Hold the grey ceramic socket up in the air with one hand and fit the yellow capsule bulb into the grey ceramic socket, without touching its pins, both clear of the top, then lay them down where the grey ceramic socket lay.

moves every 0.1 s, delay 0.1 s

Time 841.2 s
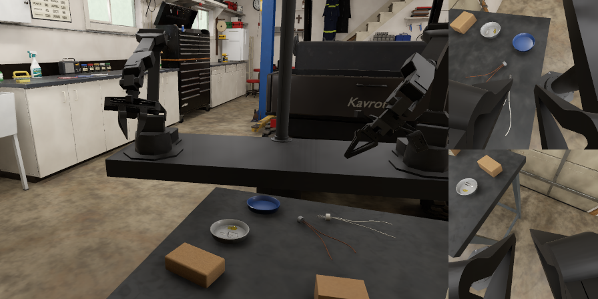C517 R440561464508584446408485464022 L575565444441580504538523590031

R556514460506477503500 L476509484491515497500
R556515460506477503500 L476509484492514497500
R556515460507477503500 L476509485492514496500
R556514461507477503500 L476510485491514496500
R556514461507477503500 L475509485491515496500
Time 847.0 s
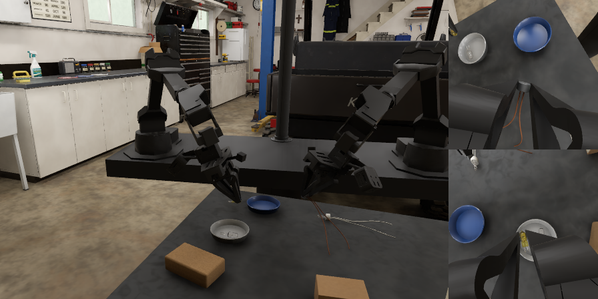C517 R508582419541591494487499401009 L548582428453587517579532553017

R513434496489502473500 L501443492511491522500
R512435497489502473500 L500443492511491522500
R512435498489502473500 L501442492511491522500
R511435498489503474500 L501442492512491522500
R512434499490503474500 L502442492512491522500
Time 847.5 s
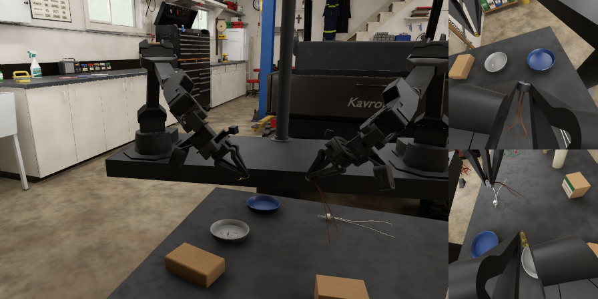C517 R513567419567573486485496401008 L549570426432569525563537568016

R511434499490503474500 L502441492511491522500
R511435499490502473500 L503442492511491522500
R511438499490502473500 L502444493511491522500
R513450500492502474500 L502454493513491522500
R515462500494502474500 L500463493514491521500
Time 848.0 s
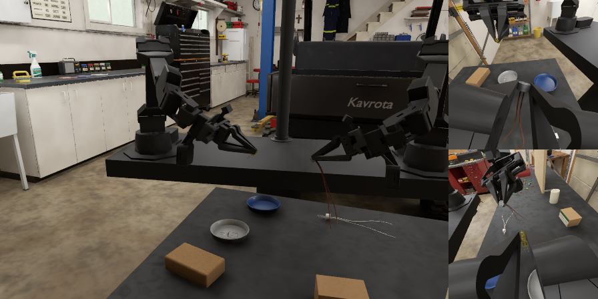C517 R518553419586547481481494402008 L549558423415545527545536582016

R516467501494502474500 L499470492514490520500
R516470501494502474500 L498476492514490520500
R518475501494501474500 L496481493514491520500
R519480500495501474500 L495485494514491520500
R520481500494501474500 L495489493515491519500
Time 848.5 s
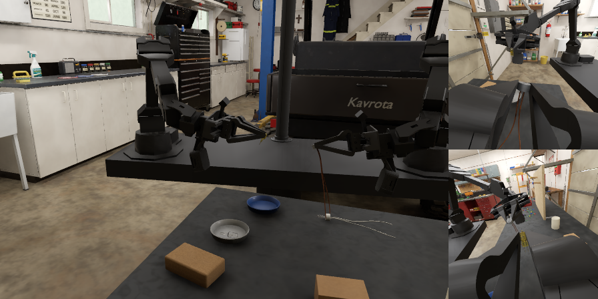C517 R524544419596515476477493403008 L548550420404517522526528592016

R520480500494501474500 L495490493515491519500
R519481500494501476500 L495491494514491518500
R517482500495501477500 L495491495513492517500
R515483500495501480500 L496491495511493515500
R513483500495500482500 L497492496509494514500
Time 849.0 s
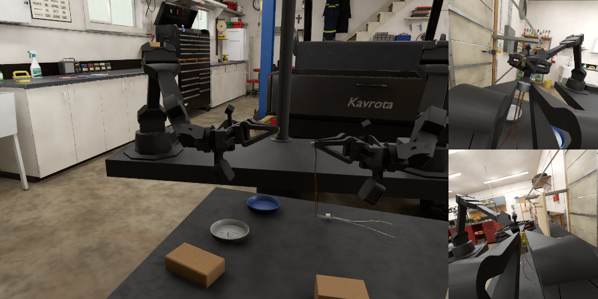C517 R531540418595484474473494404008 L546548417401492511509515598016

R511484501495500485500 L497493497507496511500
R508485501496500488500 L498494498506497509500
R506486501
R503487501497500495500
hold
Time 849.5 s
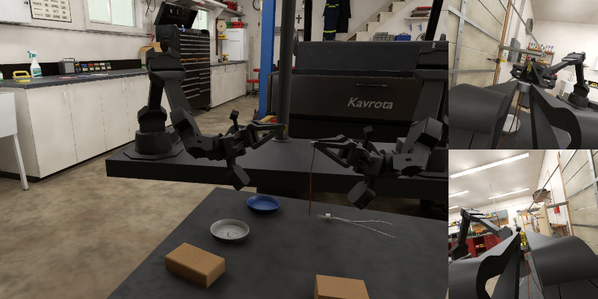C517 R534539418592470474471496404008 L545548416402480504503506600016

hold
L500495502
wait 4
R508486500498498498500 L500489501499500502500
R514483499499496497500 L500484501498499502500
R521481499499494497500 L501483501
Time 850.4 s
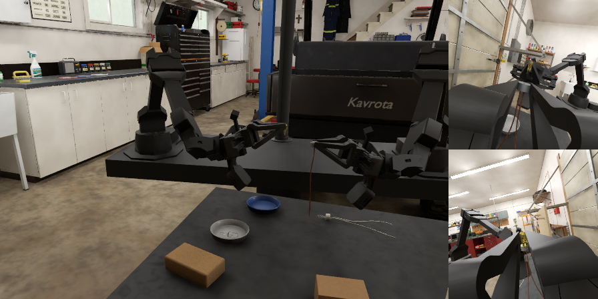C517 R534538418591469474471496404008 L546548416402480504503506600016

R526483499499492497500
R528485499499492497500 L501482501497500503500
R528489498499492497500 L501482501497500503500
R527493498499492497500
R523496499499493497500
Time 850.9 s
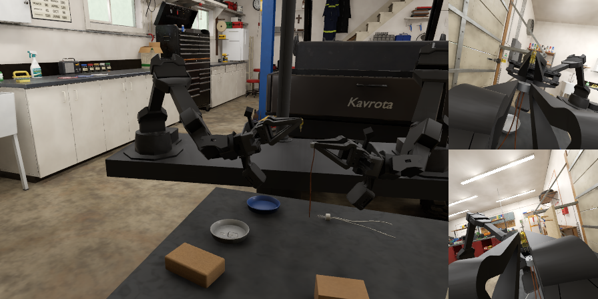C517 R543535417592466482480498402008 L546548416402480504502506600016

R516498500
R510497501
R505495501498499498500
hold
hold
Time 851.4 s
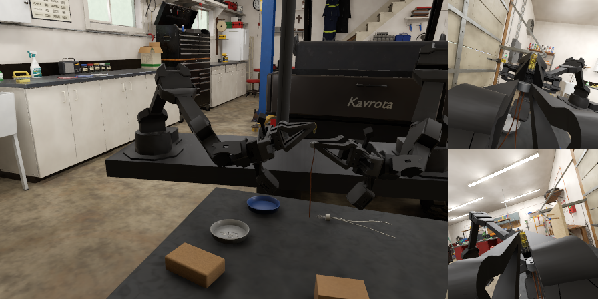C517 R549538417593465487486499401008 L546548416402480504502506600016

hold
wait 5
R500492499499500497500 L500482501
R499496497500500497500
R499496497501500497500
R499493499500500498500
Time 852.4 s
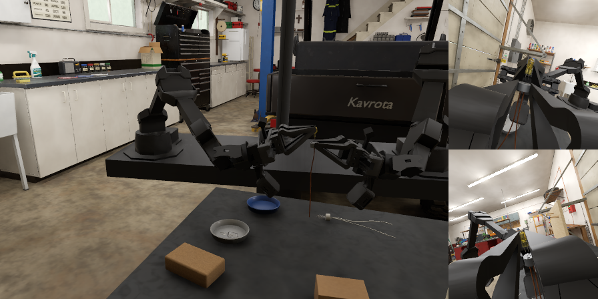C517 R549540416593465487485500401008 L546548416402480504502506600016

hold
R499489500
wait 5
R500494500499500499500 L500479502
R500499499500500499500 L500476502496500504500
R500504499 L500473502
R501508499 L501469502496500505500
R501511500499500498500 L501466503495500506500
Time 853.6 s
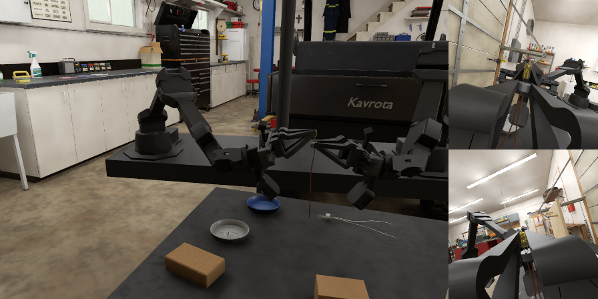C517 R549541416592464486485502401008 L545548416402480504502506600016

R502515500 L501462503
R502520500 L501459503494500507500
R503524500501500502500 L501456504494500508500
R503524500 L501455504
hold
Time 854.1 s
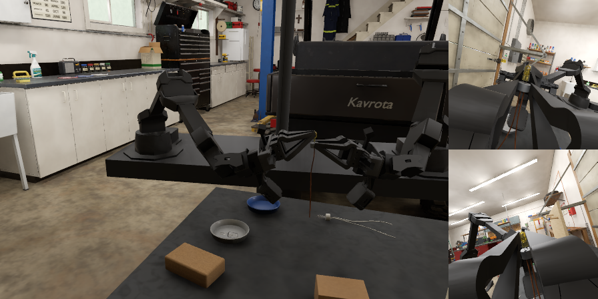C517 R549542416591461486485500401008 L546548416402480503502506600016

hold
R503525500502500504500 L501452504
R504528500503500505500 L501449505493501509500
R504529500
L501448505
hold
hold
R504534499 L501445505493500510500
R504537499504500506500 L502442505492500511500
R504538499 L502441505
hold
hold
R502523500502500504500 L501451504494500509500
R501508500500500502500 L501461504495500507500
R500492501498500500500 L501472503496500505500
R499478502497500497500 L500481502497500503500
R498470502496500496500 L500487501498500502500
R497466503495500496500 L500490501
R498469502 L500487501
R498474502496500497500 L500484502
L500483502497500503500
R498475502
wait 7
R498475502496500497513
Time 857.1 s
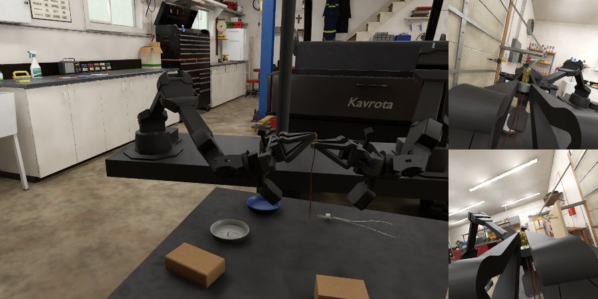C517 R549543415591461486485500401008 L546548415402480503502506600016

hold
hold
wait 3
R489468504495500497500
R479462506494500497500 L500482501
R467458508
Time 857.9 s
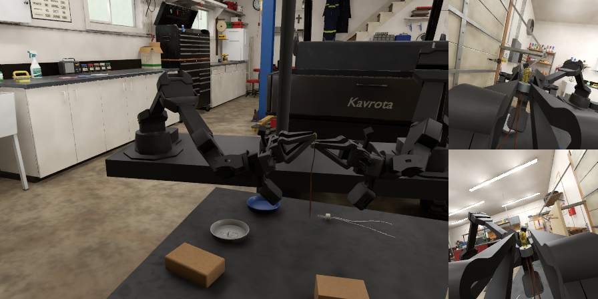C517 R549543416591460486485500401021 L546548416402480503502506600016

R458453510494500498500 L500481501497500502500
R457455513495501503500 L501478500494501500500
R459460516496501509500 L503476499491503497500
R467463519497501514500 L504476497487505493500
R474465521498500518500 L506476495484506491500
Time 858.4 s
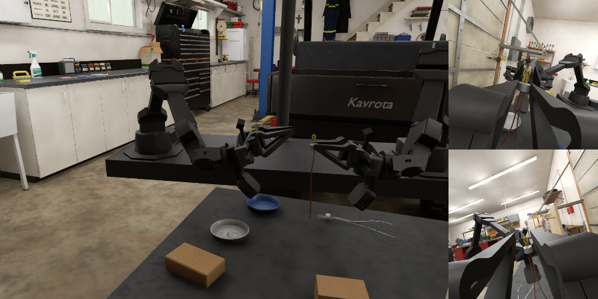C517 R536540418593465486485500401021 L546549416402483505504507600016

R479469521499501520500 L507477494481507489500
R481471521498501521500 L507479494480507487500
R482472521498501521500 L507480493480507486500
R482473521498501521500 L508482493481508485500
R482474521498501521500 L507491492482508485500
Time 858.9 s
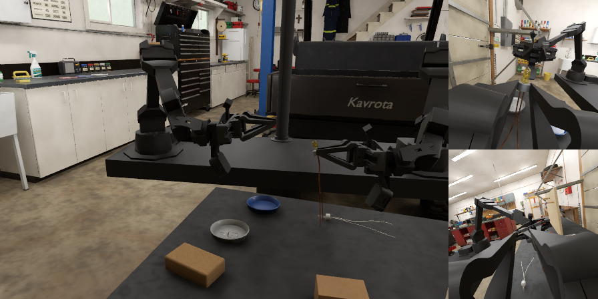C517 R529538425599493486486500401021 L547553415401504516517521596016

R481475521498501521500 L507499492483508484500
R481475521498501521500 L506501492483509484500
R482475520498501521500 L506502494484509484500
R484474518497501519500 L506503494484509484500
R486473516496501516500 L505506496484509483500
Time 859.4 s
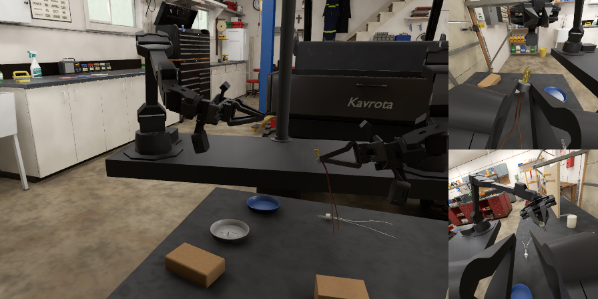C517 R523538433596523487487500401021 L550556413408531525535532588016

R489474514496500513500 L503508498484509483500
R492475512496500509500 L501510501484509483500
R495475509 L499513504484509484500
R497474506495500502500 L498516506484509484500
R499474504 L496518508484509484500
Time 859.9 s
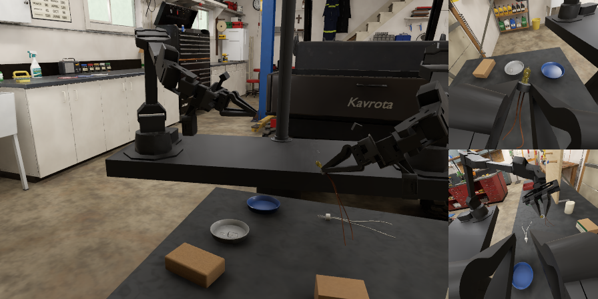C517 R519537437590541488486500401021 L552563413422557527553537576016

L495520508484509484500
L494520509484509484500
L494520509484509484500
L494520510484509484500
L494521510484509484500
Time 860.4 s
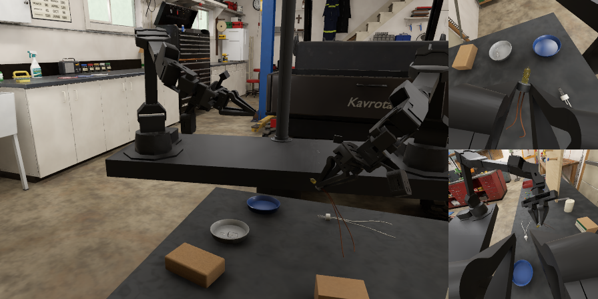C517 R518537437589543488486500401021 L552574417441578523570535562016

L493526514485509484500
L492532518486508484500
L489535521489507488500
L488536523
L488533521
